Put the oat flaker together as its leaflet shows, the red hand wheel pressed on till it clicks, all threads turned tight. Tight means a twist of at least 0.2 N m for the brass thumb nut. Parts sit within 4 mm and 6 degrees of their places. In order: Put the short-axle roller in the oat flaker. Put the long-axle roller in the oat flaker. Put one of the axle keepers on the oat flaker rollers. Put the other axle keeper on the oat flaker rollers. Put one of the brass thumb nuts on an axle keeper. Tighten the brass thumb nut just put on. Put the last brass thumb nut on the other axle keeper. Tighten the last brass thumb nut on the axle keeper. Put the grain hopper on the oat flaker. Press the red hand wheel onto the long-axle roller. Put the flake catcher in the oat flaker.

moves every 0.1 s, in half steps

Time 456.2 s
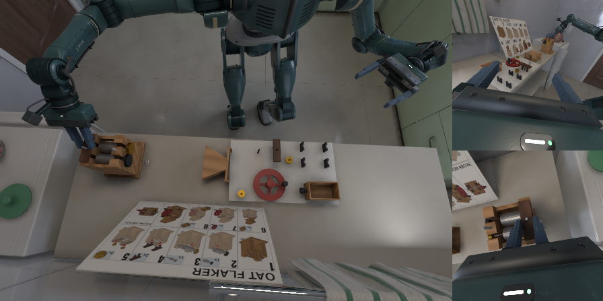C573 R393647296496582443400499506022e405622399 L602639336413507452453509588110e640679422

hold
R500500500
hold
R500498500
R500486504
R501470508
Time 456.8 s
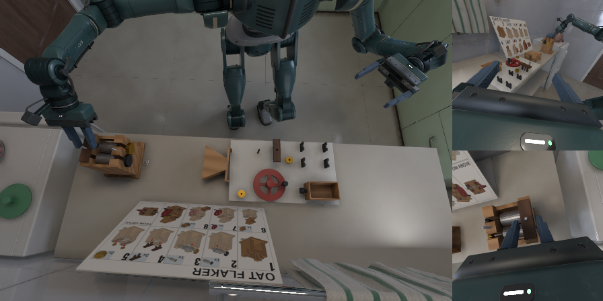C573 R393646296497583444400500506034e405621399 L602639336413508452453509588110e640679422

R517450514
R534440519
R565458516
R592490509
R606510504
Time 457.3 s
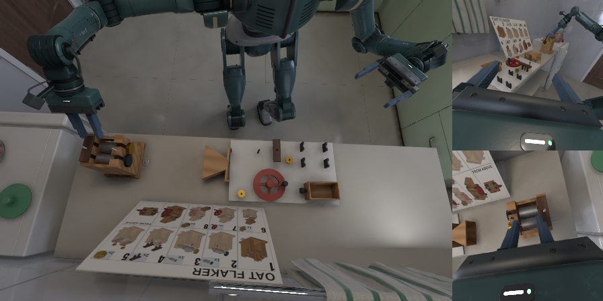C573 R406635300496582443400500506034e405621399 L602639336413508452453509588110e640679422

R608512504
R608512506
R608512504
R608512504
R606512504502498500500
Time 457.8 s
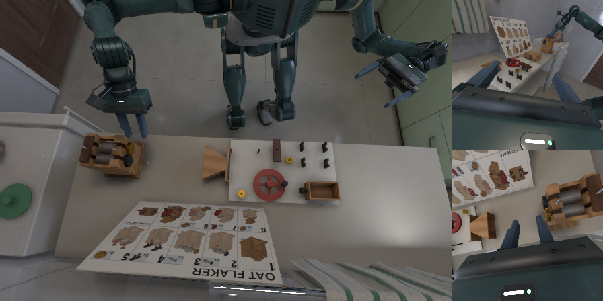C573 R436638301496582443400500506034e405618395 L602639336413508452453509588110e640679422

R608510504
R608512504
R606512504e518462441
R606512504e522452434
R606508504
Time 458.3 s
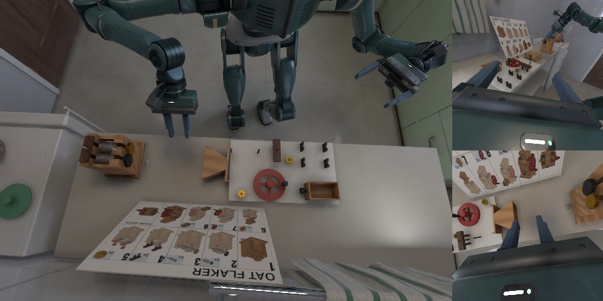C573 R465641302496582443400500506034e409608379 L602639336413508452453510587110e640679422

R608512504500498498503
R608512504
R606512504
R608510504e574456417
R608510504e584460420
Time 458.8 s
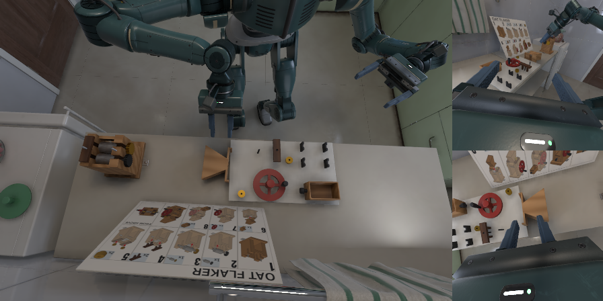C573 R495644303497582443400500505037e425596356 L602639336413508452453509587110e640679422

R606510504e591466426
R606512504e597474433
R608514504502498498503e602484439
R606516502e603490448
R597532497
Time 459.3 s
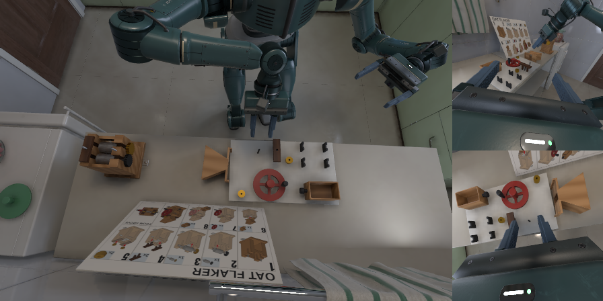C573 R525648304498583444400500505040e452589338 L602639336413508452453510587110e640679422

R583550490
R559556488
R535548487
R515528491
R504510496
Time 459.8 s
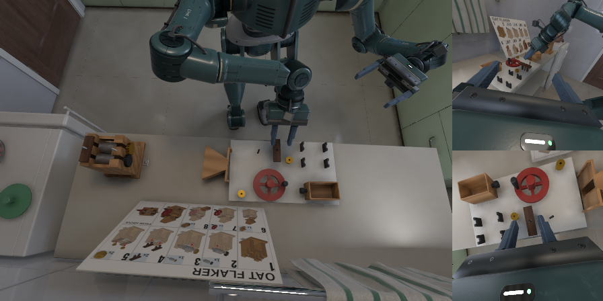C573 R539660301498583444400500504040e468595331 L602639336413508452453509588110e640679422

hold
hold
R498514498
R497530494498500500500
R495542489
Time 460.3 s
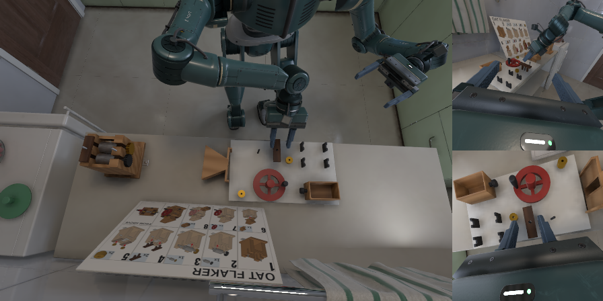C573 R539664300498582443400501504040e468597330 L602639336413508452453509588110e640679422

R495544487498500502500e507518495
R497542488e509516495
R501534490
R501520494
hold
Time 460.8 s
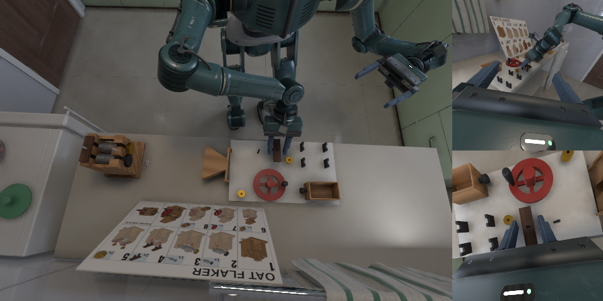C573 R538673297498582442400500504040e470602329 L602639336413508452453509588110e640679422

hold
R500500502500500500472
hold
hold
hold
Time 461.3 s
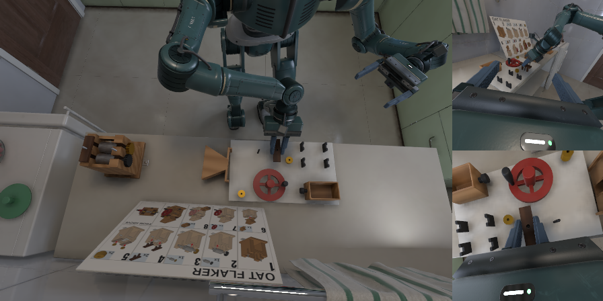C573 R538673297498582442400500504023e470602329 L602639336413508452453509588110e640679422

hold
hold
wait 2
R500482500
R498460500
R490436499
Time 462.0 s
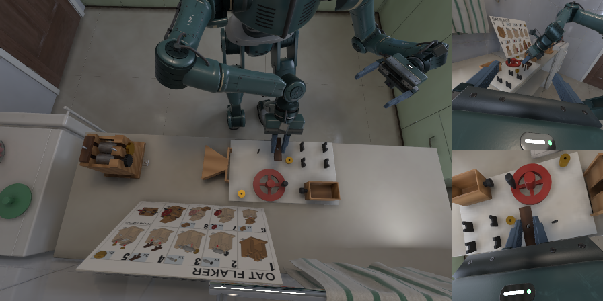C573 R538667298498582442400500504023e469600330 L602639336413507452453509588110e640679422

R478420500
R458414500e447454527
R438420498e433458534
R420438496e416474540
R408456493e409490546
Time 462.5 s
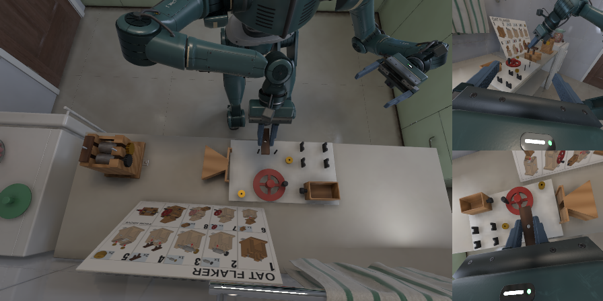C573 R522647297498582442400500504023e453590337 L602639336413507452453509588110e640679422

R400470491e405504551
R398474490e408510556
R396478490e414516560
R396480492e420522565
R396480492e427528567
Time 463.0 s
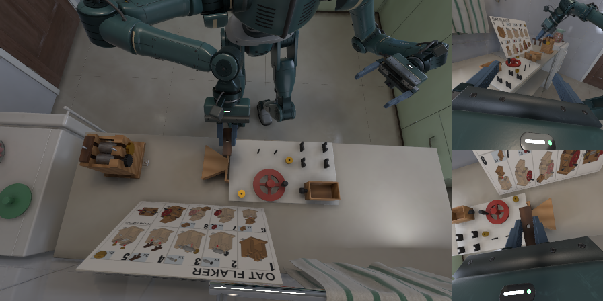C573 R494640295498582443400500504023e428593354 L602639336413507452453509588110e640679422

R396480490502502500500e437530566
R396478490e446532565
R396478490500502502500e452534564
R396478490e460532561
R396480490
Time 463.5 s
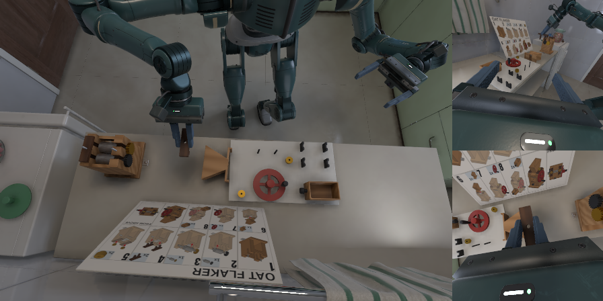C573 R465634292497582443400500505023e413602372 L602639336413507452453510588110e640679422

R396478490
R398478492
R396478492
R396482492
R396486494
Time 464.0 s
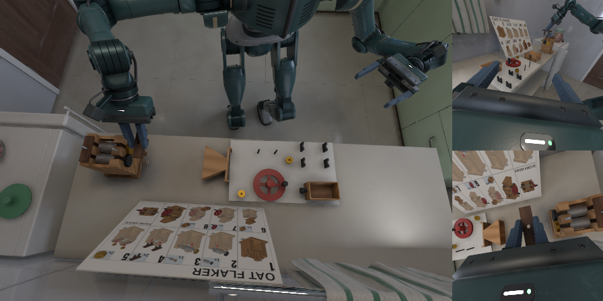C573 R436629291497583444400500505023e407610384 L602639336413507452453509588110e640679422

R396494496
R400504501
R409512503
R439528504
R472536501500502500500
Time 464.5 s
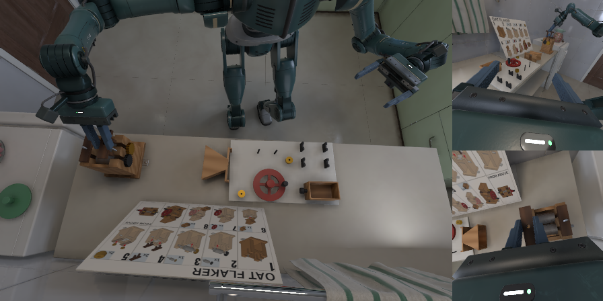C573 R414633291497583444400500505023e406615391 L602639336413508452453509588110e640679422

R490524499
R498510500
hold
hold
hold
R502500502500500502500
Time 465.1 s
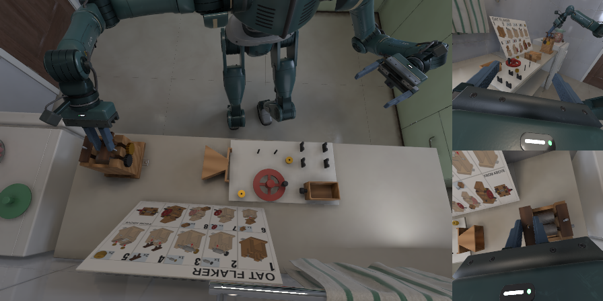C573 R414636291496583444400499506023e405616392 L602639336413508452453509588110e640679422

R502504502
R502508502
R500510500
R500510500
R500510500
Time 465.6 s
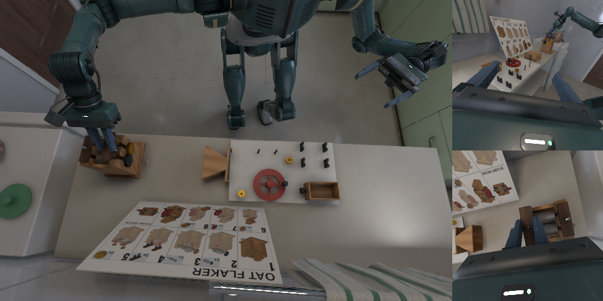C573 R414638291496583444400499506023e405616393 L602639336413508452453509588110e640679422

R500510500
R500510500
R500510500
R500510500
R500510500
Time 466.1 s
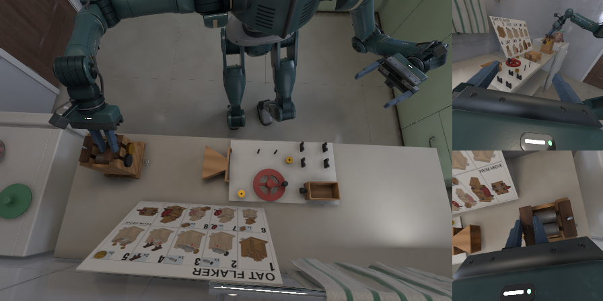C573 R414641291496583444400499506023e405617393 L602639336413508452453509588110e640679422

R500510500
R500512500
R500512500
R500510500
R500510500
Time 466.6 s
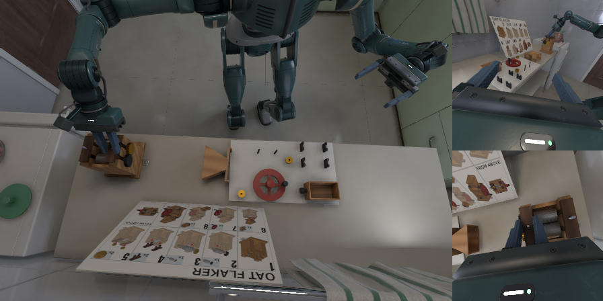C573 R414644291496583444400499506023e405617394 L602639336413508452453509588110e640679422

R500510500e502508502
R500510500e502508502
R500508500e502506504
R500508500
R500510500
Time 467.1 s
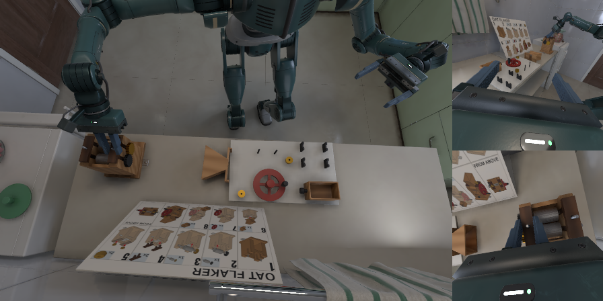C573 R414646291496583444400499506023e405619394 L602639336413508452453510588110e640679422

R500512500
R500512500
R500516500
R500518500
R500502498502500500500
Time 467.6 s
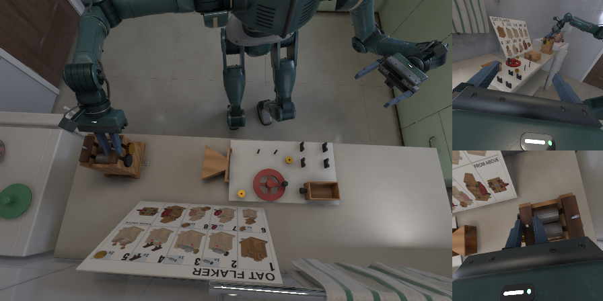C573 R414646291496582442400499506023e405619395 L602639336413507452453510588110e640679422

R500502500
hold
hold
hold
hold
R500502500502500500512
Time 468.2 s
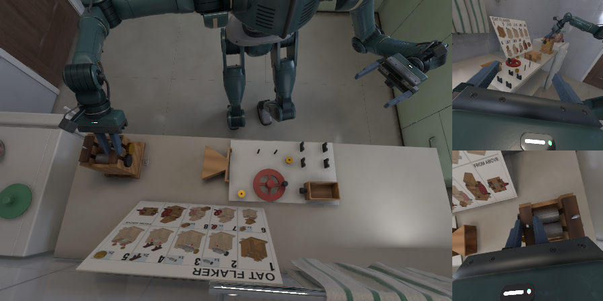C573 R414646291496582443400499506023e405619395 L602639336413507452453509588110e640679422

hold
hold
hold
R500496502
R499482506
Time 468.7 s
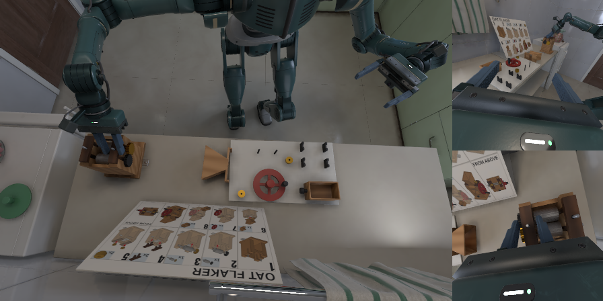C573 R414646292495583444400498506035e405619395 L602639336413508452453509588110e640679422

R505464509
R521448508500498500500
R542448504500494500500
R571476491502490500500
R593510477504486500500
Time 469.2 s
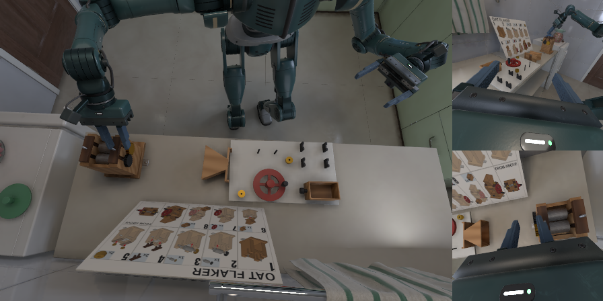C573 R426637291499583444400498500035e405616391 L602639336413508452453510588110e640679422

R601526469504484498500
R601528471502486498500
R603526472502486500500
R603526470502486500500e521466444
R601526471502484498500
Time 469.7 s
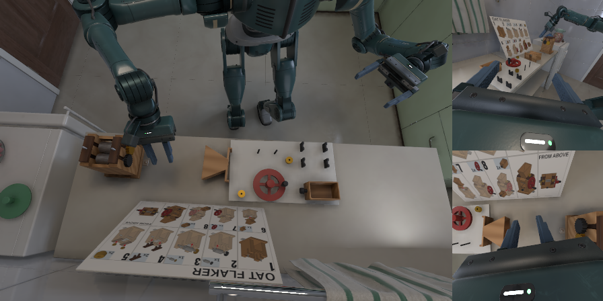C573 R454644283506584447401499486035e410608377 L602639336413508452453509587110e640679422

R599524471502484498500
R601526471502486500500
R603526470502486500500
R601524471502486498500e548478434
R599526471502486498500e554480435
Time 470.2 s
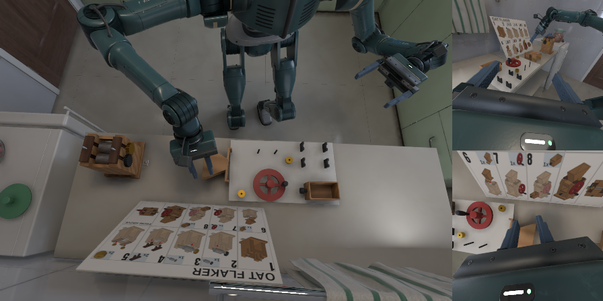C573 R482651275514586450404499473035e421601358 L602639336413508452453509587110e640679422

R599528471502486500500e560486435
R597536471502486500500
R585550472500490498500
R569558474500494498500
R546556480500496500500
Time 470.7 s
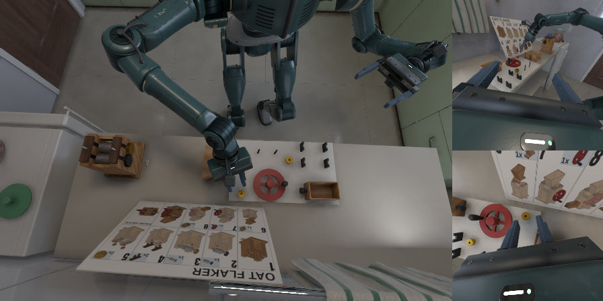C573 R505663267518586453407500464035e438602342 L602639336413508452453509587110e640679422

R527542487
R511522493
R502506498
hold
hold
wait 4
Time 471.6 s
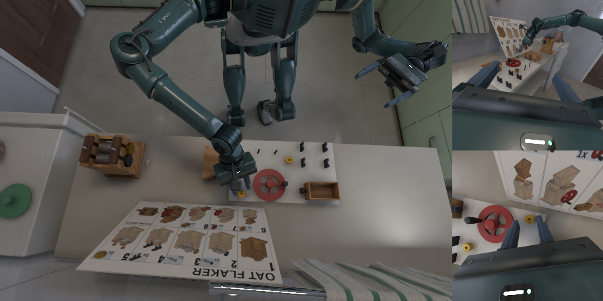C573 R507668266518586453407500463035e441604339 L602639336413508452453509588110e640679422

R500514498
R501530494
R501542492
R503544490
R503544490
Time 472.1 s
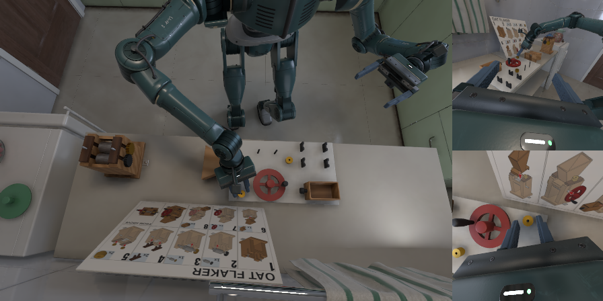C573 R507676264518586453407500463035e443608338 L602639336413508452453509588110e640679422

R503536492e511510493
R502520496
hold
hold
R500498500498500500478
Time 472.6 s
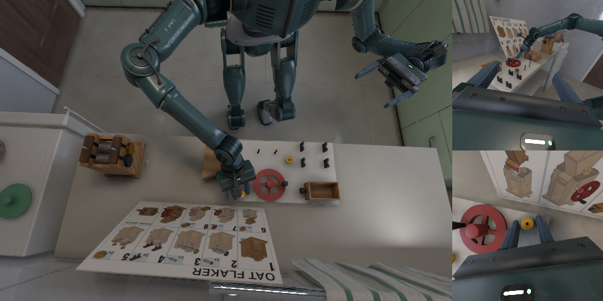C573 R508681263518586453407500463035e445610337 L602639336413508452453509588110e640679422

hold
hold
hold
hold
hold
R500482500
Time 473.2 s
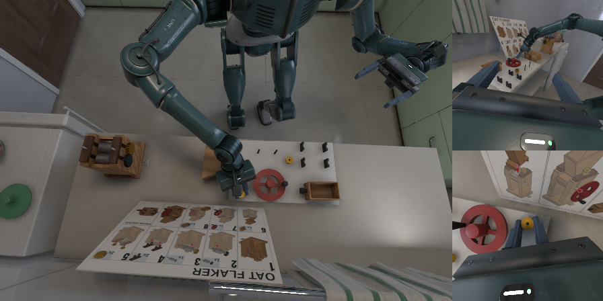C573 R508680263518586452407499463023e444610337 L602639336413508452453509588110e640679422

R498462500
R488434501
R476416502
R457410506502504500500
R439418512502508500500
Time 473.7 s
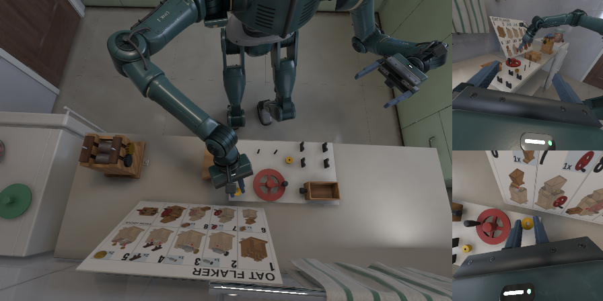C573 R502663264518586452406500465023e439603341 L602639336413507452453509588110e640679422

R420434519500514500500e449474545
R407452525500520500500
R401464529500524500500
R397468530500526502500
R397472530502526502500
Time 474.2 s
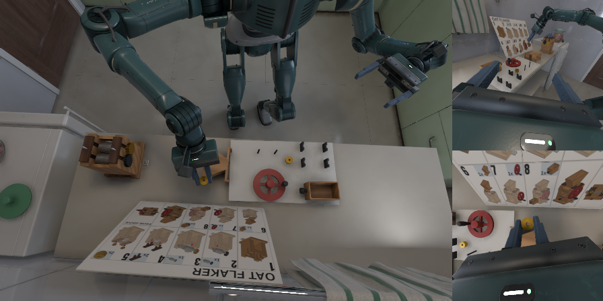C573 R477649271509586449401500483023e423600356 L602639336413507452453509588110e640679422

R398472533502526500500
R396472532500526500500
R396472532500526500500
R398472533500526500500e468510557
R398470533502526502500e475510550
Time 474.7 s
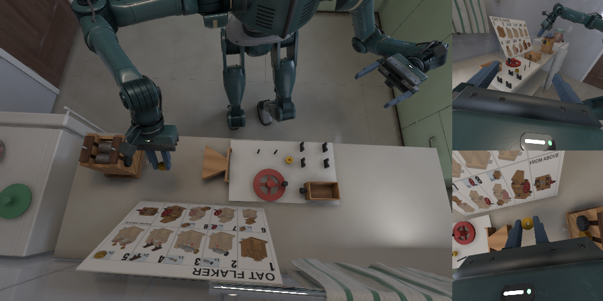C573 R449642280497586449400500507023e412604372 L602639336413507452453509588110e640679422

R398470533502526502500
R396472532500526500500
R394472532500526500500
R396472532500526500500
R395478528500522502500
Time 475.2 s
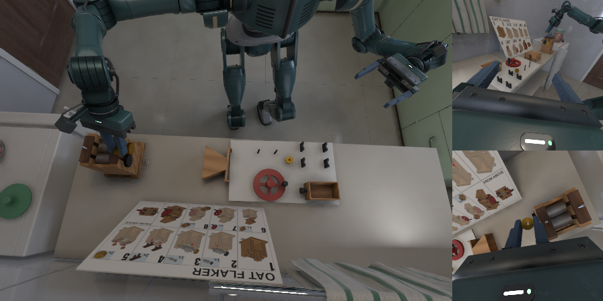C573 R420634289485586452405501532023e407610384 L602639336413507452453509588110e640679422

R395484524500518502500
R394494516
R403506509500504500500
R427522505
R458530502
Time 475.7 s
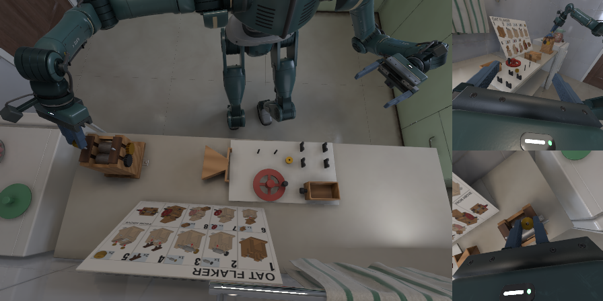C573 R394634294481586454408501540023e406614389 L602639336413508452453510588110e640679422

R482522500
hold
hold
hold
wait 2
R502500500
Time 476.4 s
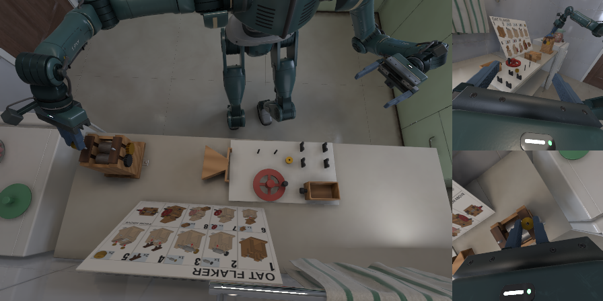C573 R392637294480586454408500540023e406615390 L602639336413508452453509588110e640679422

hold
R502500500
hold
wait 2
R500504500500502502500
R500508502
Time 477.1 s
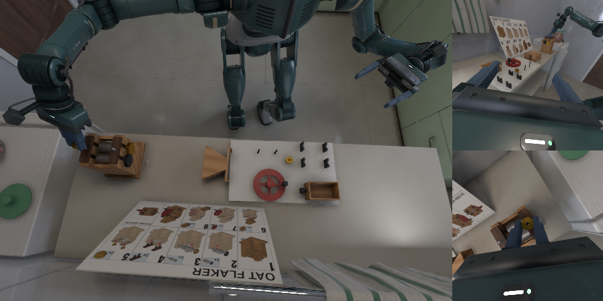C573 R392638294479586454408499540023e406615390 L602639336413508452453509588110e640679422

R500510502500504502500
R500510500500508500500
R500510500500516500500
R500510500500526500500
R500508500500532500500
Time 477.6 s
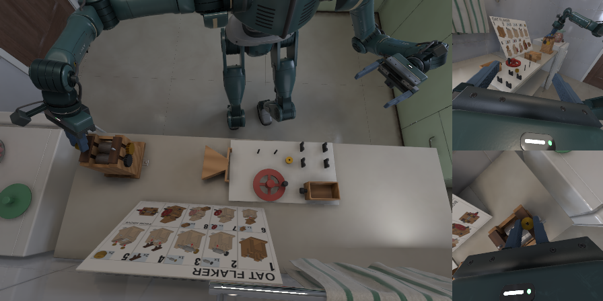C573 R392640294472586457416499554023e406615390 L602639336413508452453509588110e640679422

R500508500500532500500
R500510500500530500500
R500510500500528500500
R500510500500518500500
R500510500
